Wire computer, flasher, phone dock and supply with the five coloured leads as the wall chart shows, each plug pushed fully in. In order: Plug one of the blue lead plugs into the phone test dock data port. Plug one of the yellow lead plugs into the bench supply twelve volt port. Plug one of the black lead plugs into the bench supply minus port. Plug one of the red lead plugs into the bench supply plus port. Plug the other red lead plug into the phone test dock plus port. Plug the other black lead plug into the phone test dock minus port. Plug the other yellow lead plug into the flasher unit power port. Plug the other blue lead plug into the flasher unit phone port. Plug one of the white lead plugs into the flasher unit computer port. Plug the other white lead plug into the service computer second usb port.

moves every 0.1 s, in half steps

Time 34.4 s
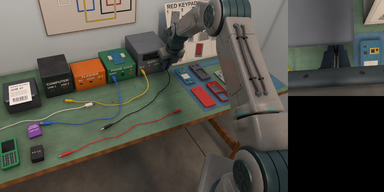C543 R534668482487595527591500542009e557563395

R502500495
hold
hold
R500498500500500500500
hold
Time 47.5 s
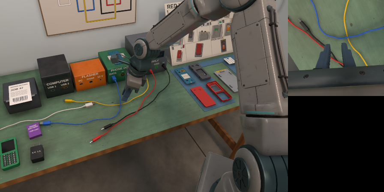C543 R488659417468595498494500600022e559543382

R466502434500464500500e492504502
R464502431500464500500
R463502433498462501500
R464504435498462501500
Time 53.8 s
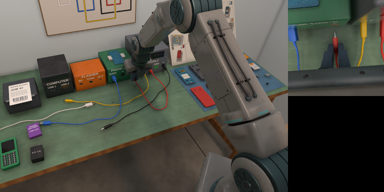C543 R498668459487595529591500542009e533554383

hold
hold
hold
hold
R497500508
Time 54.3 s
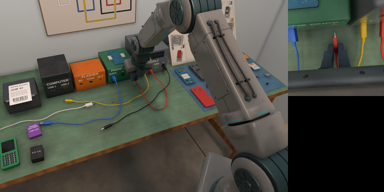C543 R498668459487595529591500542009e533554383

R495498518498500501500
R492498521
R493500519
R491500519
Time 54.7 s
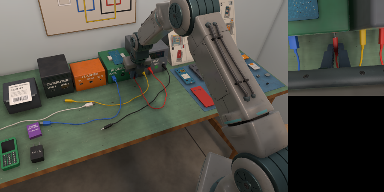C543 R497668463487595528591500541009e533557384

R490502522
R490502522
R489502525
R491502519
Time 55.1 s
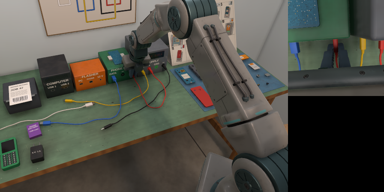C543 R496668465487595527591500542009e532559386

hold
hold
R497502508
R501502497
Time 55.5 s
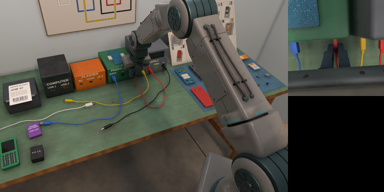C543 R496668465487595527591500542009e532559386

hold
hold
R501500497
hold
R501500497499500498513
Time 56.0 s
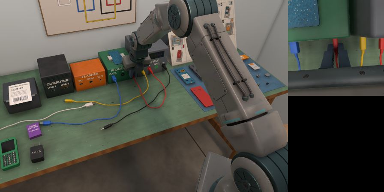C543 R496668465486595529591500541009e532558385

hold
R501500497
hold
R501488497500496500500
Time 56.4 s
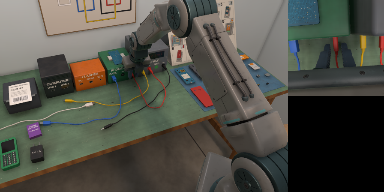C543 R496668464487595529591500542022e532558385

R504468494498488501500
R504454485498478501500
R499452474500470500500
R494464463499466498500
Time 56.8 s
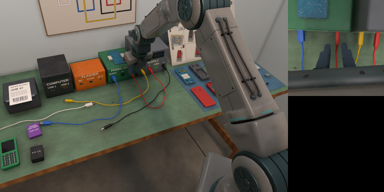C543 R497661462484595526585500552022e538551383

R491482456499464498500
R486496451497464499500
R484500450497464499500
R484502450499462498500
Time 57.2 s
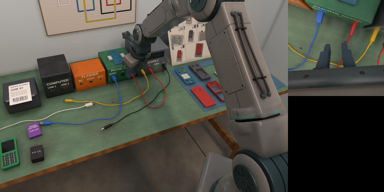C543 R494658451478596520566500575022e543547381

R486504451499462498500
R486504449497462499500
R484504450498464501500
R484502450500464500500
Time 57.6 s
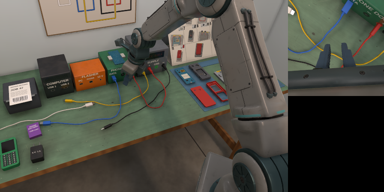C543 R491658441475596513544499590022e547545381

R486502449499462498500
R486502449499462498500
R485504452499462498500
R484504450499464498500
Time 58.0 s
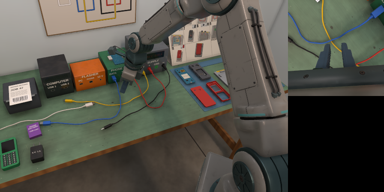C543 R487659429473596505514499599022e549544381

R486504449499464498500
R486502449497462499500
R486502451497462499500
R486504449499464498500
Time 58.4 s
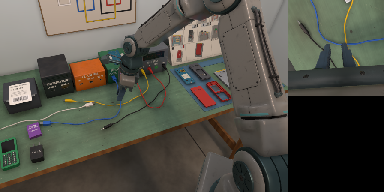C543 R484660418474597496485500599022e550544381

R483506448499464498500
R482508447499462498500
R484514446499462498500
R483518444500464500500
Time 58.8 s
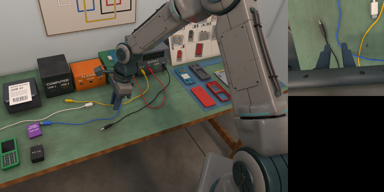C543 R480662406478597489458500591022e549544381

R485526443500468500500
R487526453500476500500
R490520467500484500500
R495512480499490498500
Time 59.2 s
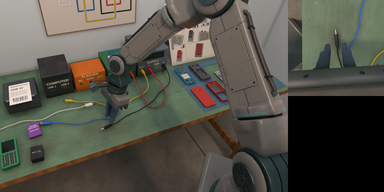C543 R477667396480597486441500581022e545547382

hold
hold
R500500500
hold
R499510503
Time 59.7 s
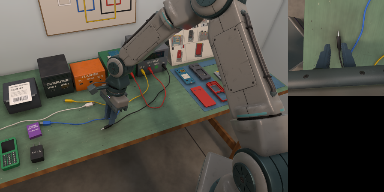C543 R477668395481597485440501580022e544547382

R494528507501500502500
R493538510
R496536506
R499526503
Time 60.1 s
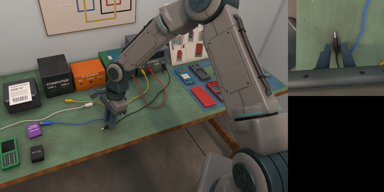C543 R476675397481597485440500580022e542552385

R500518500
R500512500
R500508500
hold
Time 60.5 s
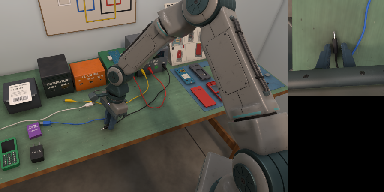C543 R476677397480597485440500580022e541554386

R500506500
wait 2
R500504500500500500478
R500502500
hold
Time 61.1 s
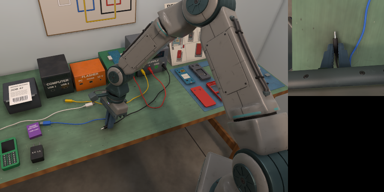C543 R476677397480597486440500580009e541554386

R502498499
R503480501500508500500
R505458506500516500500
R509440516500524500500e525458478
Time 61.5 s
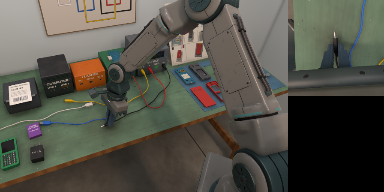C543 R477673398479597487445499584009e543550384

R512434521500532500500e528454474
R516448530500536500500
R516468535500538500500
R518484540499538498500
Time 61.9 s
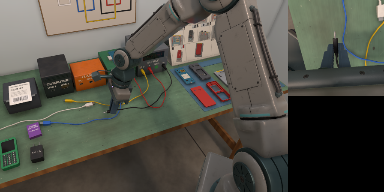C543 R480662404476597493469499595009e547542379

R517492543499536498500
R517498543500536500500
R515500544500538500500
R515500544502538499500
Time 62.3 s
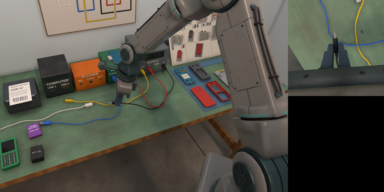C543 R483661412476597498493500600009e547541378

R515500544502538499500
R515502544500538500500
R515502544500538500500
R514502544502536499500
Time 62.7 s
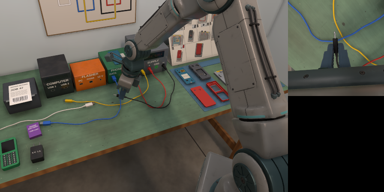C543 R487661423476597506526500597009e545541377

R511500543502536499500
R511500543500538500500
R509500544500538500500
R509502544500538500500
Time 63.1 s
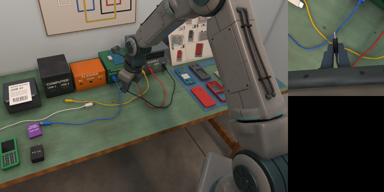C543 R490661432479597513552500585009e541542377

R509502544502538499500
R510500546502538499500
R508500547500536500500
R506504548500536500500
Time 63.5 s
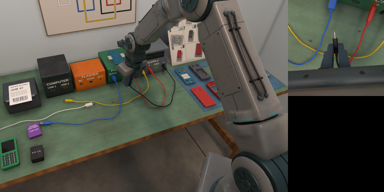C543 R491661441483597518572500570009e536545377

R502510548502536499500
R493520543502532499500
R487528539500526500500
R486528533500520500500
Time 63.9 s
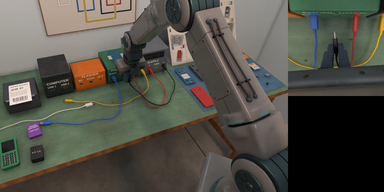C543 R491664451488597521587500549009e529553380

R488522521500514500500
R493512510
R497504503
hold
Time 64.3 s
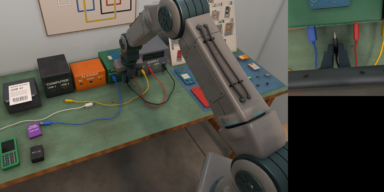C543 R489668455490597522591500542009e526557381

hold
R498498510497502499500
R495498518
R494500520497500499500
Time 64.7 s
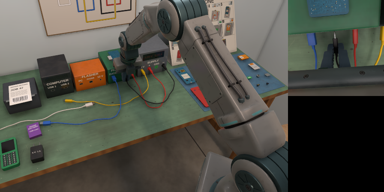C543 R488668458491597521591500541009e526559382

R493500519
R491498519
R490502522
R490502522
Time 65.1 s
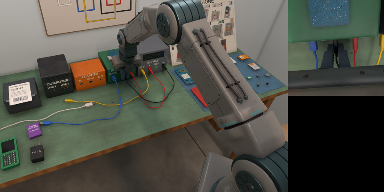C543 R487668460491598519591500541009e526562384

R489502525
R490502522
hold
hold
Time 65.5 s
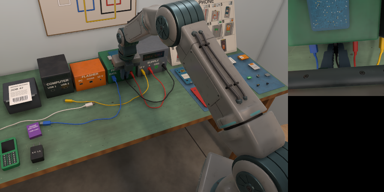C543 R487668461492598518591500541009e525564385

R499502507
R503502497
R502502495
hold
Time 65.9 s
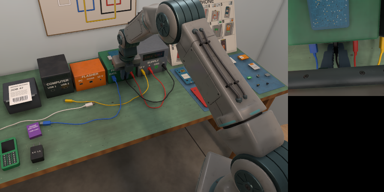C543 R487668461490597521591500541009e526562384

hold
R500500500500500500500
hold
hold
hold
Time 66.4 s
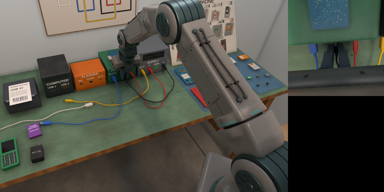C543 R487668461490597521591500541009e526562384

R500500500500500500513
hold
hold
hold
R503492497500498500500
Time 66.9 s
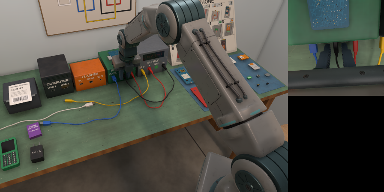C543 R487668461490597521591500541022e526562384

R504474489500490500500
R501456484500482500510
R492452477501476502500
R477460473502470504500
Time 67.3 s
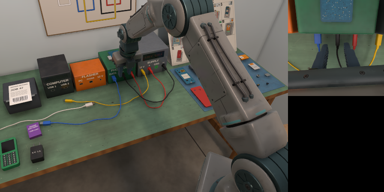C543 R486660457487597520585500552032e529555382

R456478465502466504500
R441496463502464504500
R436504461502464504500
R436506461502464504500
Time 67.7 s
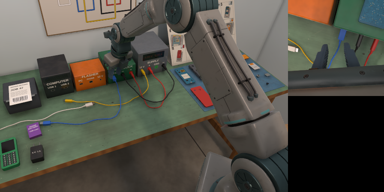C543 R477658451481596518571501571032e530553380

R435506459502464505500
R433506460502464505500
R434504462502464504500
R434504462502464504500
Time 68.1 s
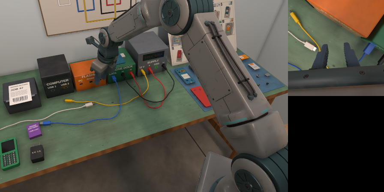C543 R460659441473595512546502589032e527556381

R435506459502464504500
R435508459502464505500
R433512458502464505500
R432518461502466504500
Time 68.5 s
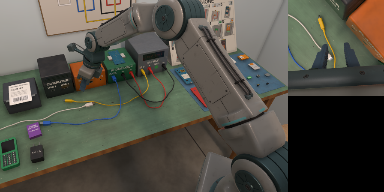C543 R446661432467594506520501598032e523561382

R436528461502472504500
R445530466500478504500
R462524475499484503500
R479516488501490502500
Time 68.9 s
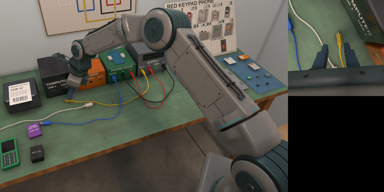C543 R435666426465594500503501600032e518569382

R490506493
hold
R500500500
hold
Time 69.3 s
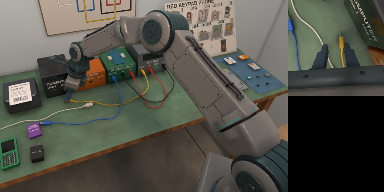C543 R433668424464593500500500600032e517570382

R501506502499500498500
R503520507498502496500
R503532512500502496500
R502532510501502497500
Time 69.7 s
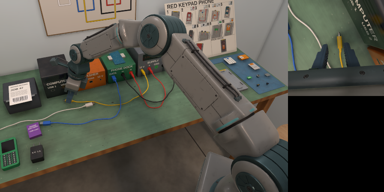C543 R433671426466594500501501600032e516573383

R502522504
R500516500
R500512500
R500510500
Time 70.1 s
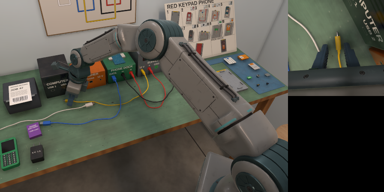C543 R433676426467594500502500600032e515576383

R500508500
R500508500
hold
R500508500
hold
